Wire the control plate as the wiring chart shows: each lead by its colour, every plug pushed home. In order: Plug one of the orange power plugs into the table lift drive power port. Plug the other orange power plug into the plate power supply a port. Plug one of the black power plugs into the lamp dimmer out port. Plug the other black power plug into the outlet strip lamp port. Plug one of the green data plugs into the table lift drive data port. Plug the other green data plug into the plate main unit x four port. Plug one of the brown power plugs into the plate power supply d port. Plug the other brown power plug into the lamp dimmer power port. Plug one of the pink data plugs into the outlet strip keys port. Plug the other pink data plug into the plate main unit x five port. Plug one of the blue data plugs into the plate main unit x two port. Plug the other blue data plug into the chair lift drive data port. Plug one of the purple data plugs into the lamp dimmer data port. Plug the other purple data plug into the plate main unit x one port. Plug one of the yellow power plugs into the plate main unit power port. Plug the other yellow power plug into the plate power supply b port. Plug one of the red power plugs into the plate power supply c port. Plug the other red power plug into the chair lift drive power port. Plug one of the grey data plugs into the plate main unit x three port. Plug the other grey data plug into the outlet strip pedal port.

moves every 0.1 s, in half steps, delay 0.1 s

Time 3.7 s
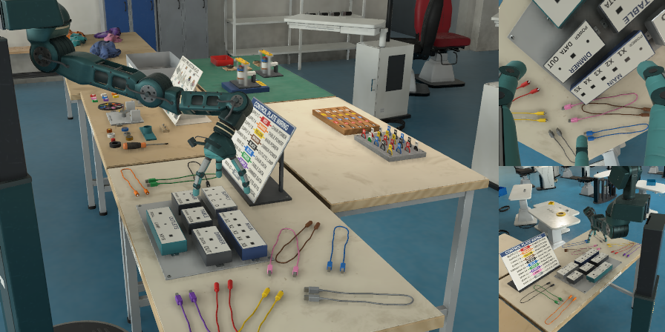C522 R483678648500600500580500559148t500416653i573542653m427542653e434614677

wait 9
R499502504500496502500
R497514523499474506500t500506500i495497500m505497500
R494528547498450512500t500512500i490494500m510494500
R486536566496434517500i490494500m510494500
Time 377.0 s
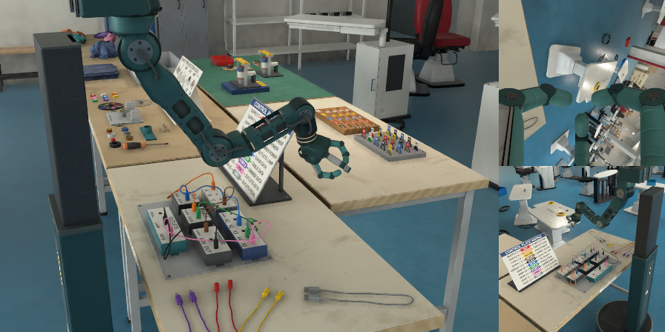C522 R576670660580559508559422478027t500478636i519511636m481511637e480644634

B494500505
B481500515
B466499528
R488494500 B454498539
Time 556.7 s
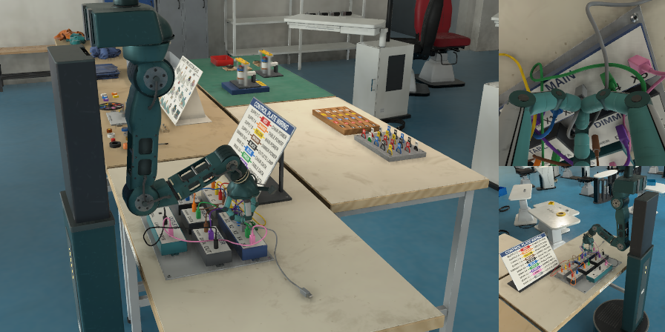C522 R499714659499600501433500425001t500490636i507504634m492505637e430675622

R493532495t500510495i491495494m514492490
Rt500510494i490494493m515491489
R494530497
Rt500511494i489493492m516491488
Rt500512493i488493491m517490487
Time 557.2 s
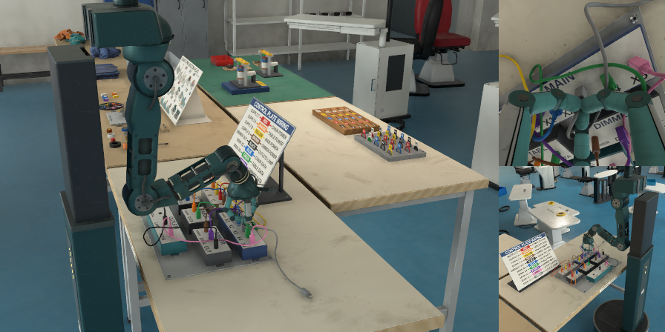C522 R500715659500600500433500426002t500490635i507504634m492505636e430675622

R494528497499500506500
R496516499501500504500t500507496i493496495m511494492
R498506500500500500500t500496500i504502500m499501498
R500504502t500489502i511506502m490506500
R500502502t500487502i513508502m488507500
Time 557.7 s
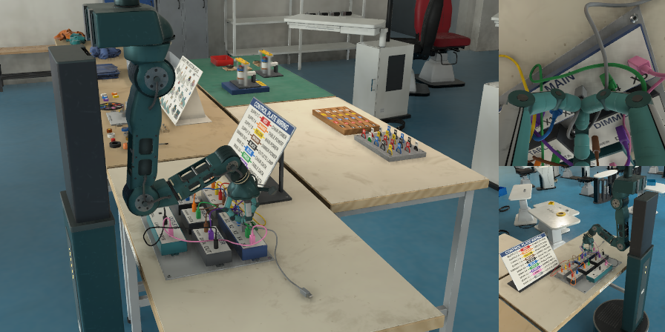C522 R500715659499600500433500426003t500489635i507504633m492505636e429675622

R500498500t500490501i514508503m487507501
R500492498t500497500i512507503m491505501
R499470496i511507504m493504501
R499446494i510506504
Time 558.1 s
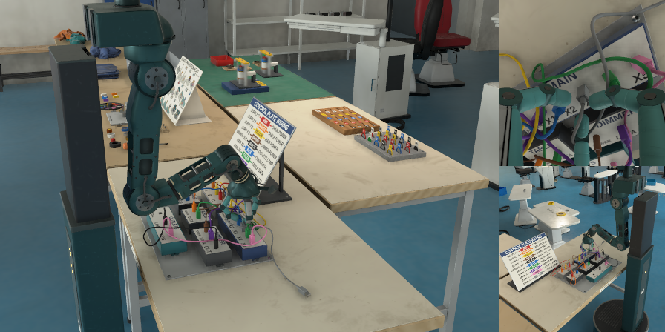C522 R499714659499600500433500425027t500477637i517510634m480512636e430675622

R501428496
R505424495500500498500i501500501m500500501
R523432477493498493500i496497499m504498500
R546442452484494486500i494497499
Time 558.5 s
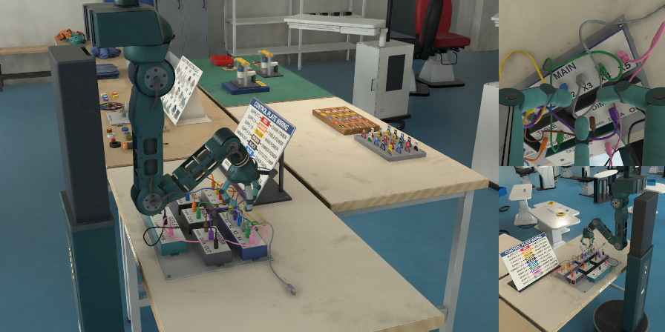C522 R500699658501600500433501425035t500478637i525514638m477514637e435676624

R566446429477494479500
R576446414475494477500m502499500
R579446407473496477500
R581446407473496477500
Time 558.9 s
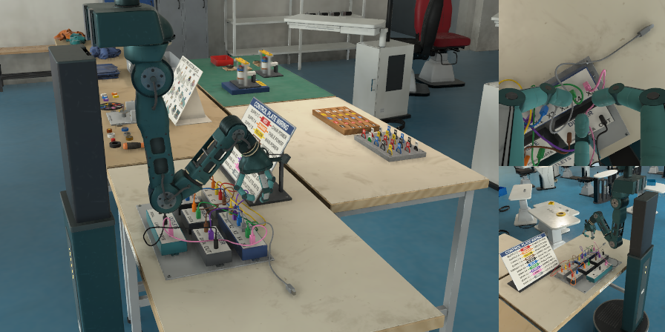C522 R515687642516598485436499423028t500478637i519511637m480511637e445676627

R581448407473496477500
R581448407473494479500
R579446405473494479500
R577444406473496479500
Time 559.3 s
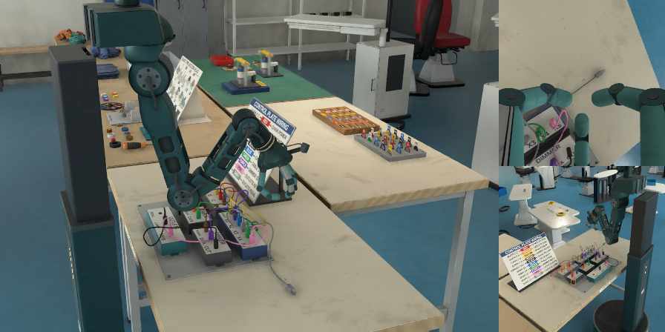C522 R532676622532589468439494421028t500478637i519511637m481511637e459674627

R575444406473496479500
R575442406475494479500
R571444406475494481500
R567444409475496481500
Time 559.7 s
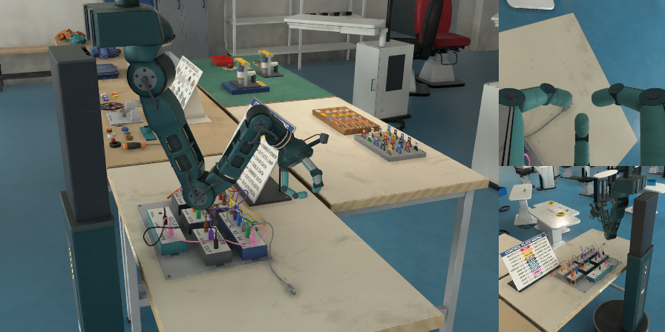C522 R549664601545577455440488421028t500478637i519511637m481511637e471670622

R558450420478496485500
R548458435482496488500
R528476464489498491500
R509492489
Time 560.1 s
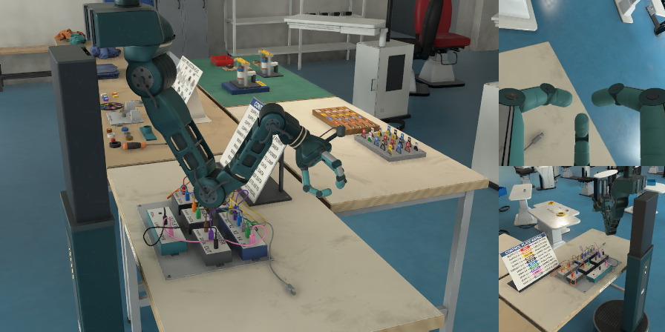C522 R561654585554565446441483421028t500478637i519511637m481511637e480666615

hold
hold
hold
R500500500
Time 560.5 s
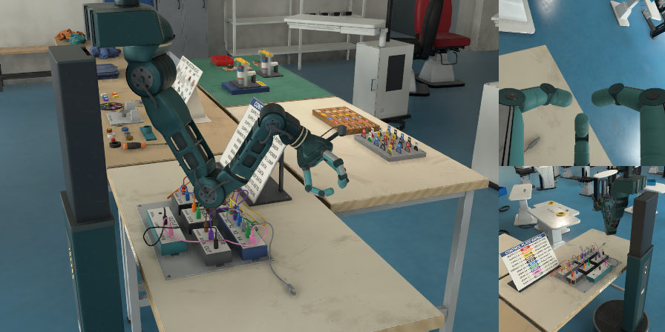C522 R561653585554564445441483421028t500478637i519511637m481511637e480666614

R500490500e500488500
R500474500e500472500
R500458500e502458498
R498448500e506454497
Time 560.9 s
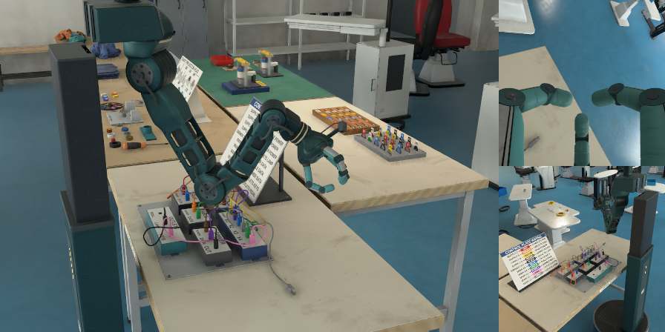C522 R561649585554564445441483421028t500478637i519511637m481511637e481663614

R498448500e508454497
R500458500e502458500
R502462500e500458500
R500466500e494460501
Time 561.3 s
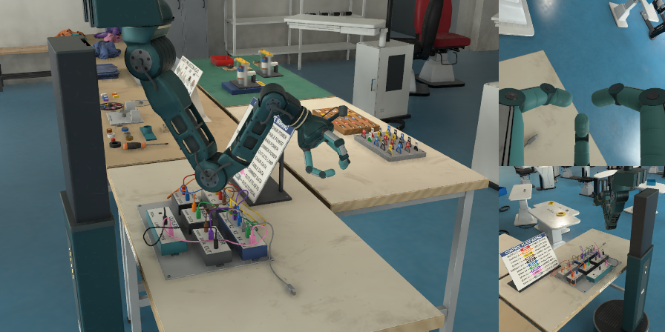C522 R561639585554564445441483421028t500478637i519511637m481511637e482654614

R500480500e490472503
hold
hold
hold
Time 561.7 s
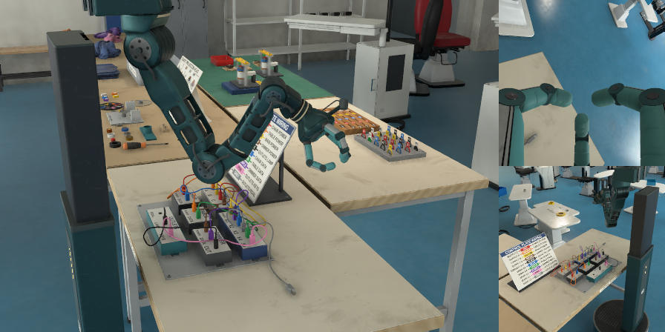C522 R561636585554564445441483421028t500478637i519511637m481511637e480648615

hold
R496524502501500504500
R490552503503500508500
R486578504503498510500
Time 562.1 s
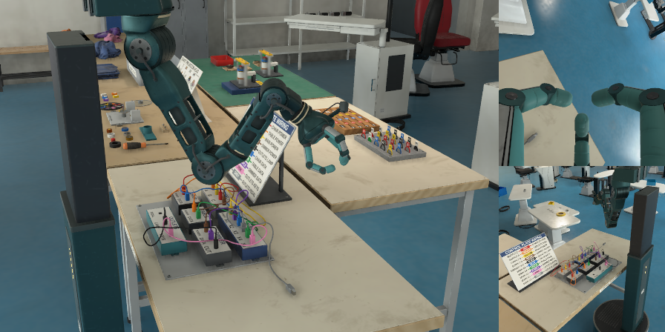C522 R560639585553565446441482421028t500478637i519511637m481511637e479649615

R484594504503498510500
R480612504503500512500
R477622507504500514500
R473628507504500514500
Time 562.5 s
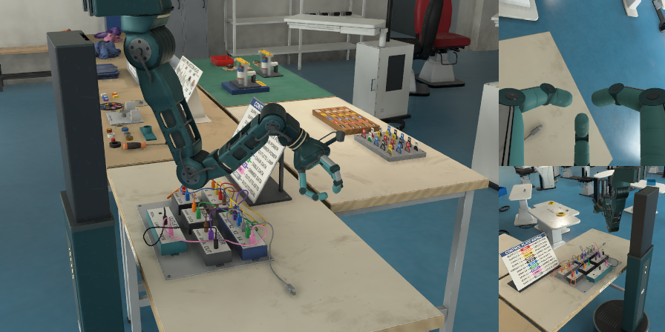C522 R557660586548570448443479420028t500478637i519511637m481511637e469653618

R473628509506500513500
R471628510506500513500
R471626510504498514500
R469626510504498514500
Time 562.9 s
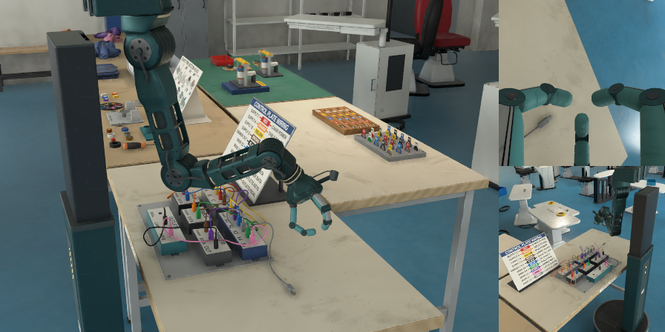C522 R551688588540577450445476420028t500478637i519511637m481511637e458657621

R469624510504500514500
R469616510503500512500
R473602509503500510500
R479584507503500508500
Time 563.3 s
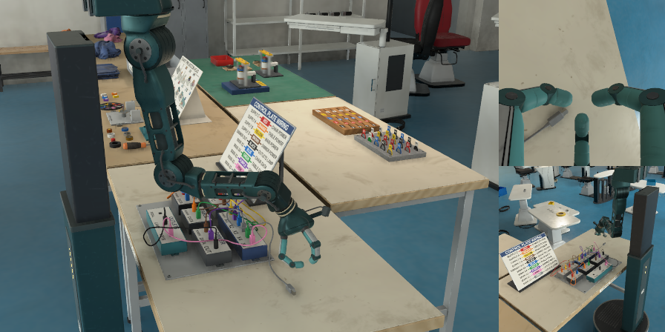C522 R544713590533581452448473419028t500478637i519511637m481511637e453658623

R483564506503500508500
R490536503
hold
hold
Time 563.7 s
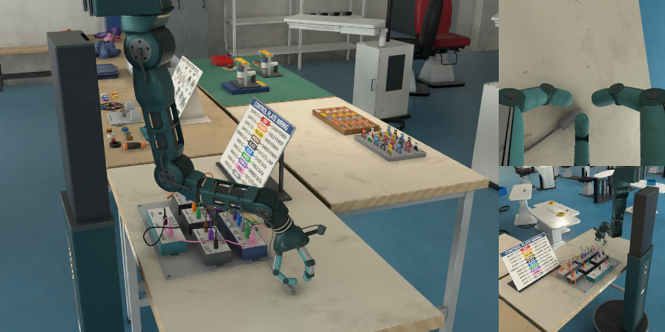C522 R541725591530583453449472419028t500478637i519511637m481511637e453658623

hold
hold
R483490510500508500500
R464482519500514500500
R453496524500518500500
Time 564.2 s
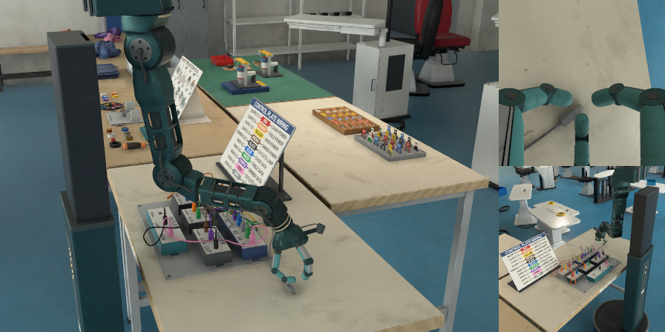C522 R539723592528583452446472420028t500478637i519511637m481511637e452658623

R456512522500518500500
R474514515
hold
hold
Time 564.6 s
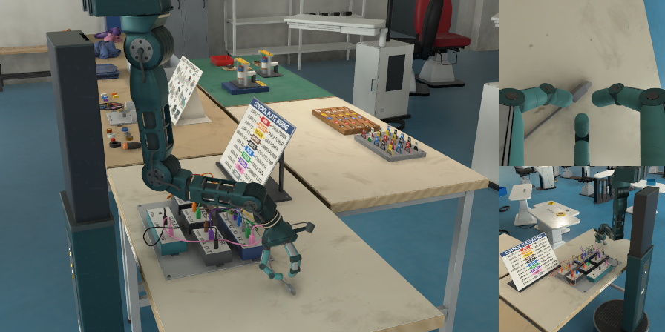C522 R531724596524583450439472426028t500478637i519511637m481511637e444658626

hold
hold
hold
R496516499
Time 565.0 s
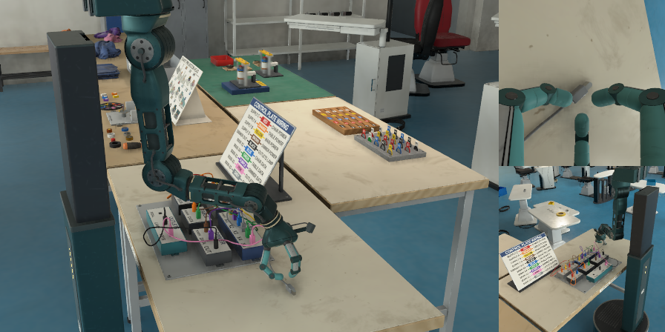C522 R532725596523583450439472426028t500478637i519511637m481511637e444658626

R496530499498500498500
R498530500
R500522500500498500500
R502518500
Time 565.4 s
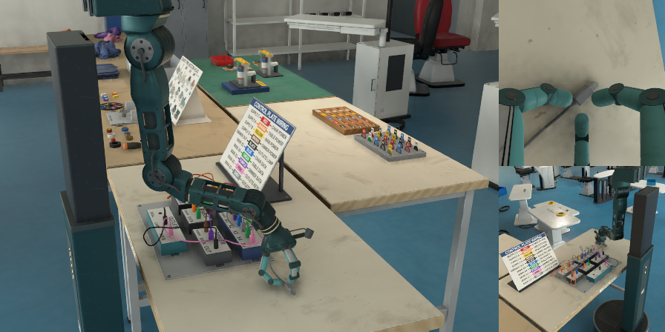C522 R531730596524583449439472426028t500478637i519511637m481511637e444658626

R500516500500500500500t500502500i497498500m503499500
R500512500t500504500i495497500m504497500
Rt500504500
Rt500504500i495497499m504498500
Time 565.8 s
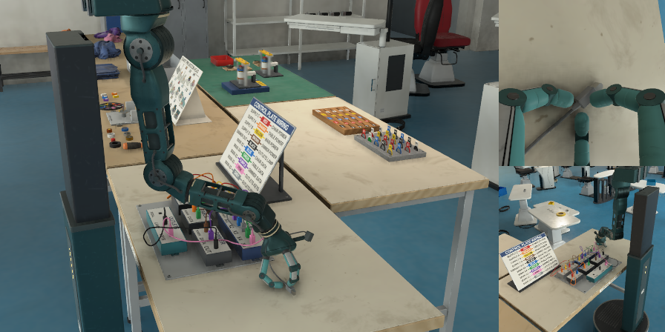C522 R531731596524583449439472426022t500481637i516509637m483510636e445658625

Rt500504500i495497499m504498500
Rt500504500i495497500m504498500
Rt500504500i500500501m504498500
Rt500504500i501500500m504498500
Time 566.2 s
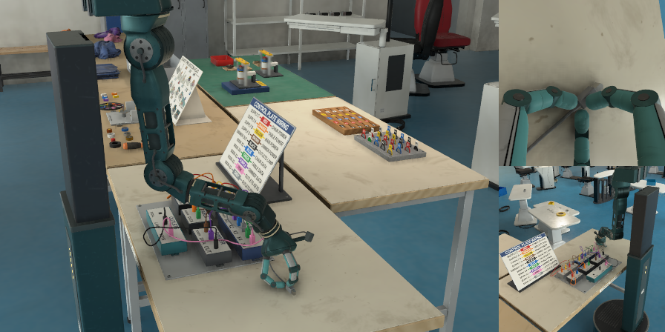C522 R531732595524583449439472426012t500485636i512507636m487507636e446658625

Rt500499500m504498501
Rt500502498i496498498m503499498
Rt500502497i494496497m503498497
Ri495497498
R500508500
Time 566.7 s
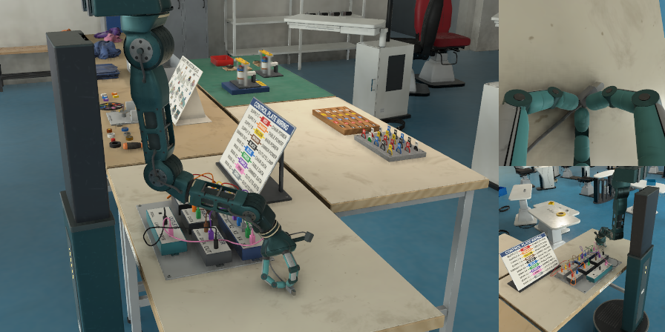C522 R531732596524583449439472426010t500486636i512507635m489506635e446658625

R500510500
Rt500502499
R500512500
R500514500
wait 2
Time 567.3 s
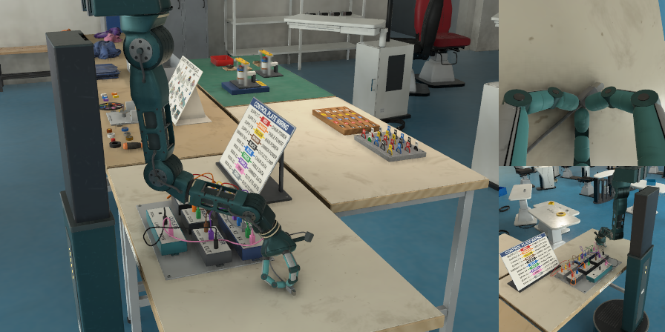C522 R531732595524582449439472426010t500486635i512507634m489506635e446658625

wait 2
R500508500
R500500500
R500486500
R500470500i497499500m502498499
R500458500t500503499i497498499m503498499
